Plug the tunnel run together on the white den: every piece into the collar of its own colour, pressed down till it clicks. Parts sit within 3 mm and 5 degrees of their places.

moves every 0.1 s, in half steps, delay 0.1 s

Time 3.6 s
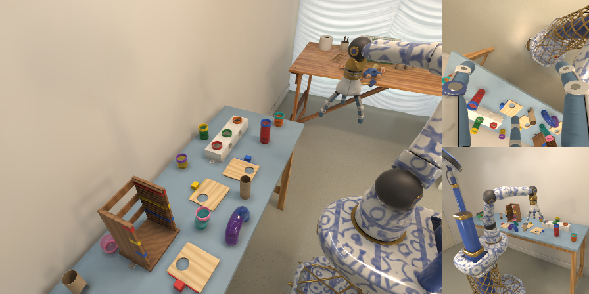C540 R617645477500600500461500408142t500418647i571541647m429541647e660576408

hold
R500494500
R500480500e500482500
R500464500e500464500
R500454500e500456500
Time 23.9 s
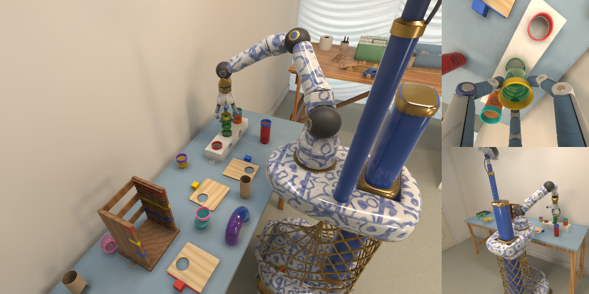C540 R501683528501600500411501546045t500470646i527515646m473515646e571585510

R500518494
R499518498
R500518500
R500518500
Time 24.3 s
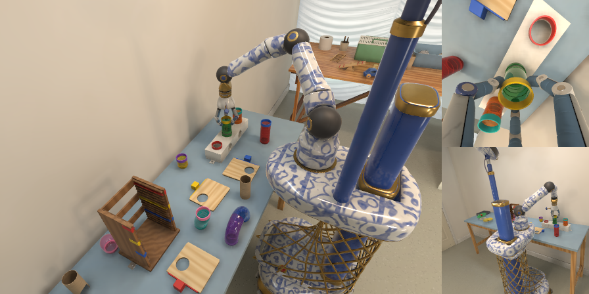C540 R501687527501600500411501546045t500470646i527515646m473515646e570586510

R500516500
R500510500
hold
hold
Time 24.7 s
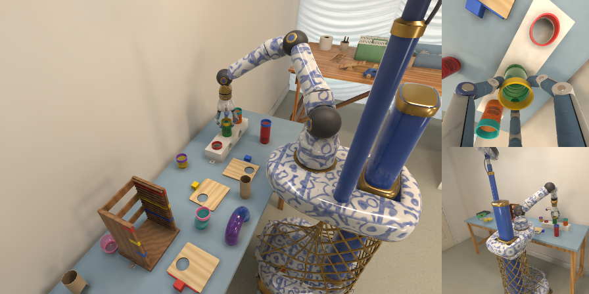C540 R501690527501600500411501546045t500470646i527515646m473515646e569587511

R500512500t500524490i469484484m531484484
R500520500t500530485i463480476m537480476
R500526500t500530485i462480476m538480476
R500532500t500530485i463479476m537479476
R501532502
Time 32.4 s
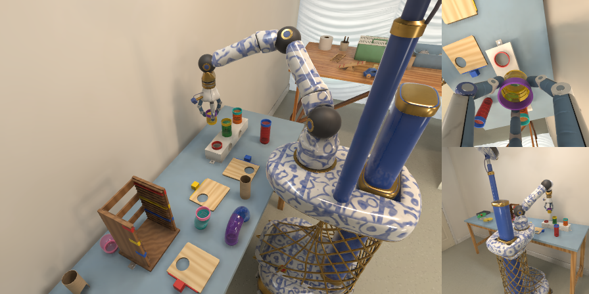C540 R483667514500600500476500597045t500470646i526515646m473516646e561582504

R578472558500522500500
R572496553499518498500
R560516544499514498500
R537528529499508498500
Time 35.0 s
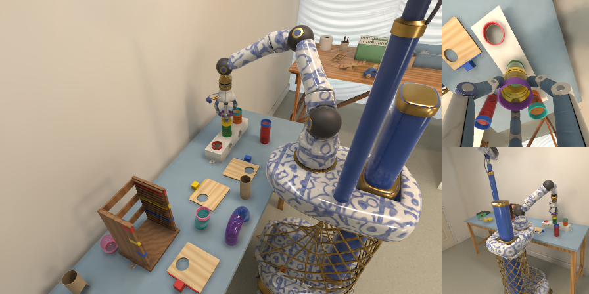C540 R501677527500600499496501600045t500470646i526515646m473516646e573582508

R500520500t500531485i464479476m537478476
R500526500498500501500i464479476m537477476
R501532502t500531484i464479476m537478476
R502530501
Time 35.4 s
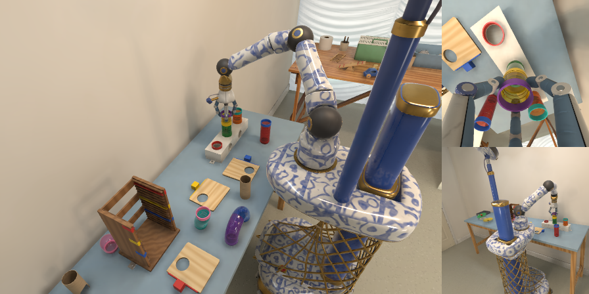C540 R501678526499600499496501600043t500471646i525515645m474516645e573583509

hold
R502514501
R502502501
R502496501
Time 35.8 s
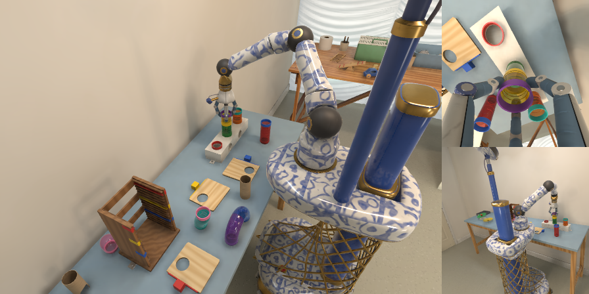C540 R500678527499600499496501600043t500470645i524514644m474517645e573583509

R502492499
R502490499
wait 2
R502496499t500517494i480489491m521487491
R502500499t500499500i499500500m501500500
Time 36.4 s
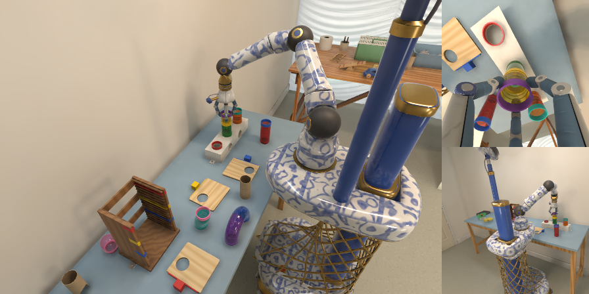C540 R500678527499600499496501600043t500470646i525514645m474517646e573583509

Ri501500500m499500500
Rt500499500i501500500m499501500
Rt500499500i501500500m499501500
R502496499t500498500i501501500m498501500
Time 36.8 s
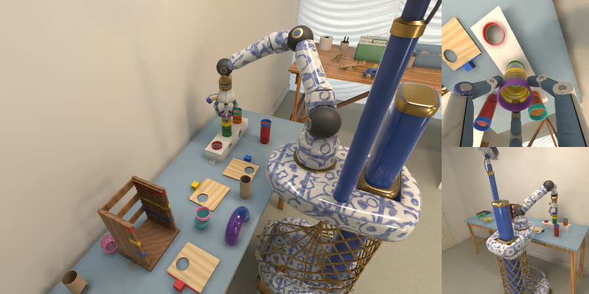C540 R501678527499600499496501600048t500468646i527515645m472518646e573583509

R502476499t500491500i508505500m492504500
R500456500500502500500t500490500i510506501m492503500
R498450494500514500500t500493500i510506501
R496456486500528500500i504503501
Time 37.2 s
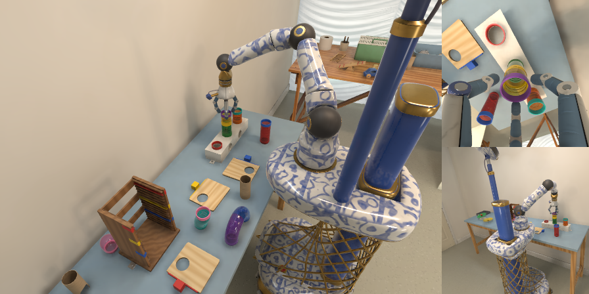C540 R501672526499600499498501600065t500459646i535520646m466521646e574580507

R491462475499534498500i500501500m499500500
R488468462499534498500i498499500
R483472445500536500500i499499500
R477476432500536500500
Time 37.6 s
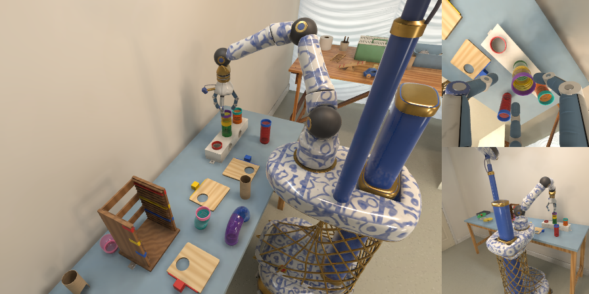C540 R499664520499600499523501597068t500458646i537522647m464521646e573574502

R474482418499534498500
R471488408499532498500
R472492410500530500500
R477496421500524500500
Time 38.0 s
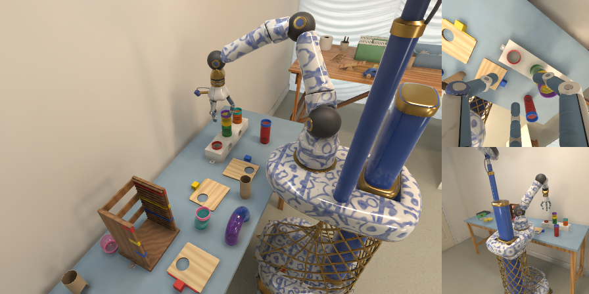C540 R493660502500600500547500588068t500458646i537521647m464521646e568567493

R485498452498514501500
hold
hold
hold
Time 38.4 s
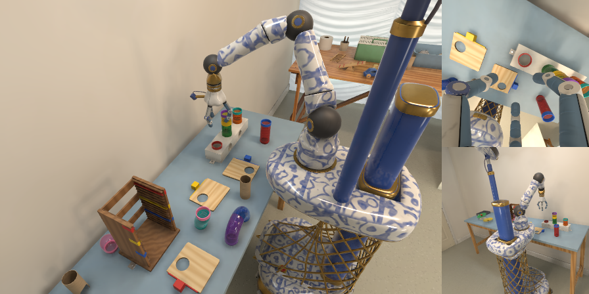C540 R490660493500600500555501583068t500458646i537521647m464521646e565565489

B500500501
B500500507
B500500518
B500500532
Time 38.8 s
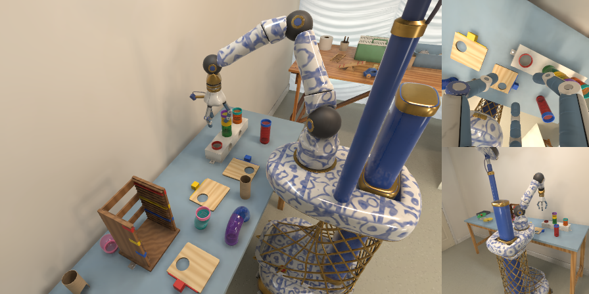C540 R489660492499600499554501584068t500458646i537521647m464521646e564565489

B500500544
B500500555
B500500563
B500500570
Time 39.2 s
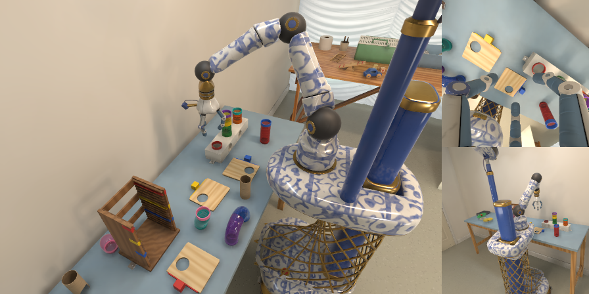C540 R482660476500600499541501591068t500458646i537521647m464521646e558565484

B500500574
B500500576
B500500574
B500500571
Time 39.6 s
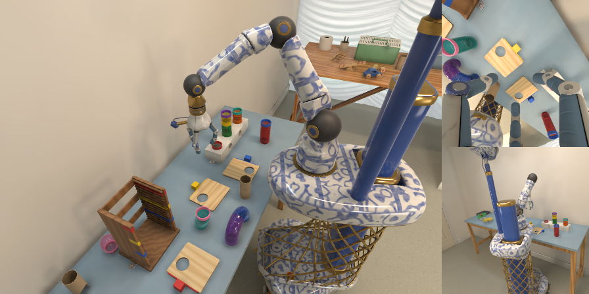C540 R475660449500600499520501598068t500458646i537521647m464521646e547565474

B500500565
B500500557
B500500547
B500500535
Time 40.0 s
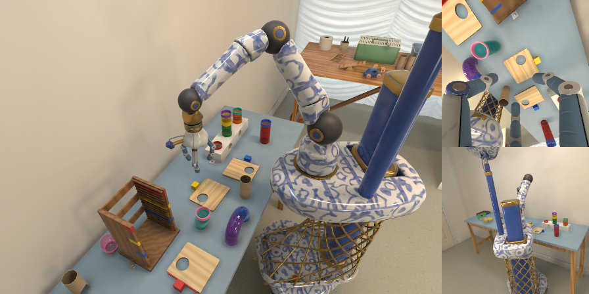C540 R475660425500600499501501600068t500458646i537521647m464521646e540565463

B500500522
hold
hold
hold
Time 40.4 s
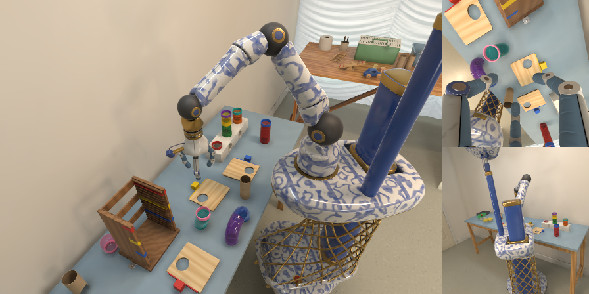C540 R475660419500600499496501600068t500458646i537521647m464521646e538565459

hold
hold
R502482479
R503470458
R504492437
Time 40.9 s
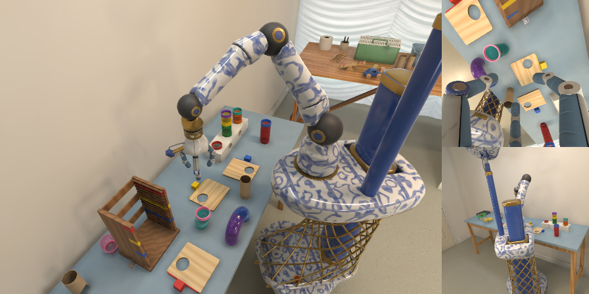C540 R475659417500600499496501600068t500458646i537521647m464521646e539564458

R505524428
R504552432
R506568445502502499500
R505574459e451540486
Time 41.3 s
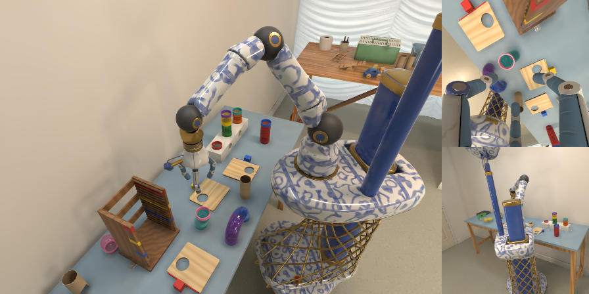C540 R476662403500600500496500600068t500458646i537521647m464521646e533566452

R502574470e454542498
R500562484e466534499
R502550491e478522496
R501534498
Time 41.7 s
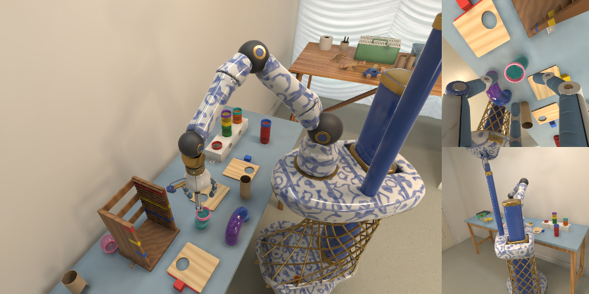C540 R477678397501600501497499600068t500458646i537521647m464521646e523575449

R500520500
R500510500
hold
hold
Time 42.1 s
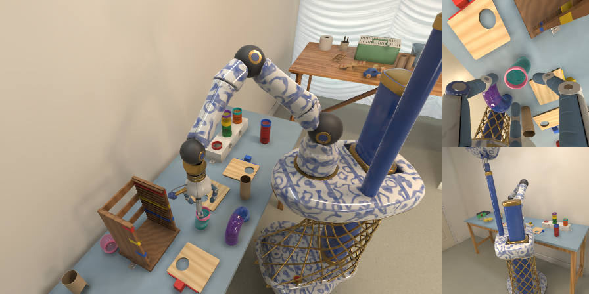C540 R477683396500600500497500600068t500458646i537521647m464521646e521577448

hold
R501518504498500501500e491514511
R504538505e481530520
R501550504e478534512
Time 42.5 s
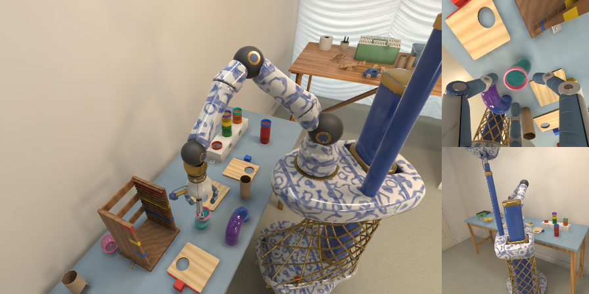C540 R477686397500600500496500600068t500458646i537521647m464521646e520578449

R500552500
R502544499
R500532500e485522504
R501518502e489522513
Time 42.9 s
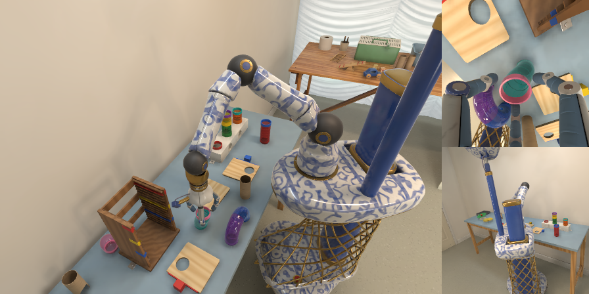C540 R477696397500600500496500600068t500458646i537521647m464521646e515585450

R501508502e493516512
R500502500
hold
hold
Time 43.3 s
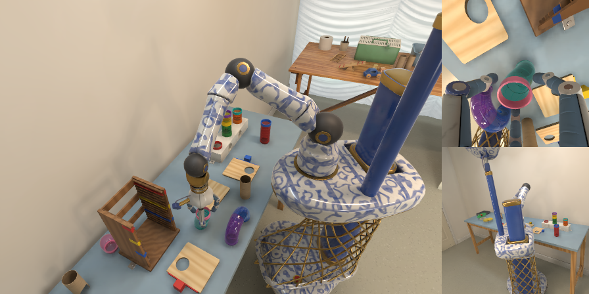C540 R477698397500600500496500600068t500458646i537521647m464521646e513588452

hold
R499498498t500504500i496498500m504497500
hold
Rt500504500i496497500
Rt500504500i496497500m504498500
Rt500504500i496497500m504498500
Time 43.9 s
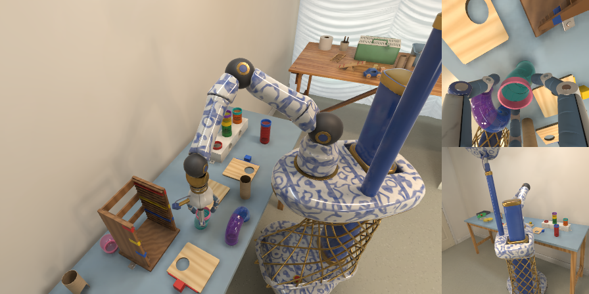C540 R477698397500600500496500600060t500462646i533519647m467519646e513588452

Rt500504500i496498500m504498500
Rt500504500i495498500m504498500
Rt500504500i496498500m504498500
Rt500504500i499499500m504498500
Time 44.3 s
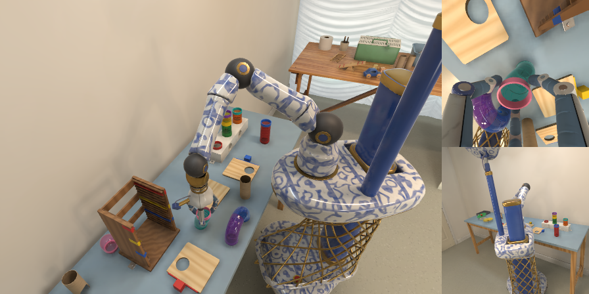C540 R477698397500600500496500600050t500467646i529517647m471517646e513588452

R500494500t500502500i495497499m504497499
R500474500t500508497i487493495m512493495
R503452510500498500500t500514495i479488491m519489492
R510446545500490500500t500515494i479488490m520489491
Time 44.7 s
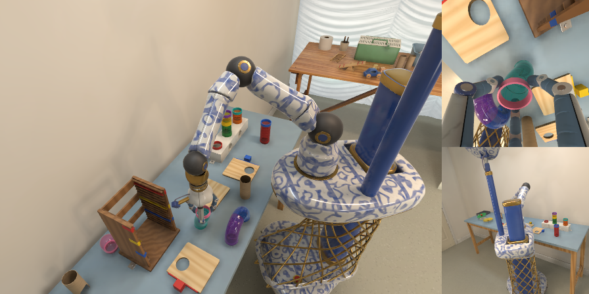C540 R477694397500600500496500600047t500469646i528516647m473515646e514587452

R518452582500480500500t500514495
R521458602500474500500
R522462606500470500500
R522464606500468500500
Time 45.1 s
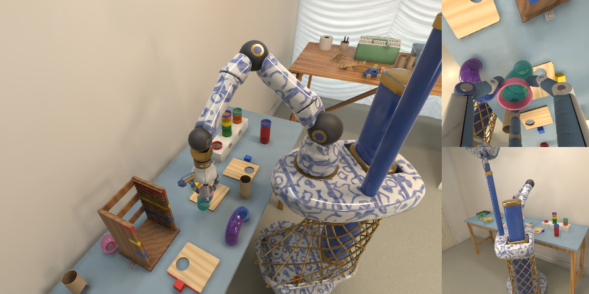C540 R481684414499600499481501598045t500470646i527515646m473515646e525579464

R522466606502468499500
R522466606502466499500
R522464604501466498500e574498561
R522464604501464498500e576504558
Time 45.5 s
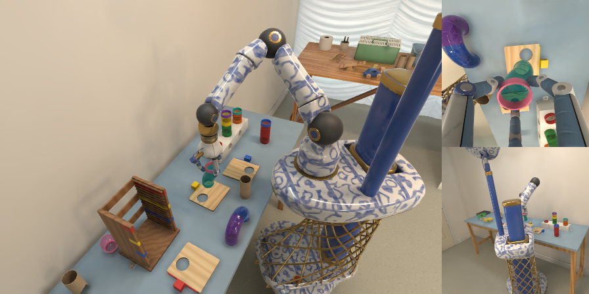C540 R486676437499600499457500590045t500470646i527515646m474515646e542575479

R522464606502464499500e576506552
R522464606502462499500
R522464604500462500500
R521464602500462500500
